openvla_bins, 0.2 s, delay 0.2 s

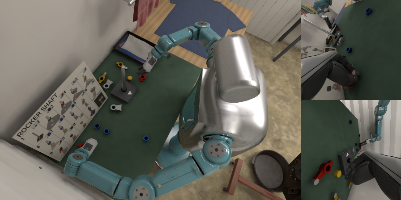R -65 -178 1103, -65 16 74, -30 85 -44, 5, tips 15 37 124, 21 57 125, 5 57 125. L -308 252 936, -34 39 86, -37 78 -50, 10, tips 15 -33 124, 21 -55 126, 4 -60 125. Base. Camera 1012, 11 -43 -90

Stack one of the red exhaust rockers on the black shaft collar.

128 128 128 128 128 128 13 128 128 128 128 128 128 128 128 128 135 115 118 128 127 126 0 128 126 126 128 129 127 128 128 128 128 128 128
